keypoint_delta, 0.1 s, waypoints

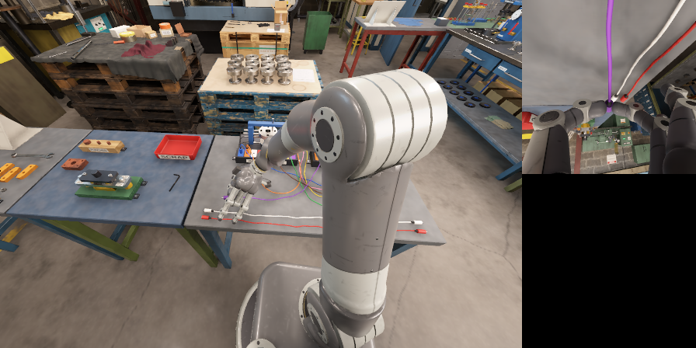R -128 619 387, -63 76 -16, 11 -12 -99, 7, tips 0 -16 158, 30 95 176, 0 14 161, -30 101 175. Base. Camera 677, 0 77 63, 100 0 0

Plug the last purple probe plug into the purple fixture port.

R502497501500499492499501506t500511493i500499501m500482489r500502499 B500500500
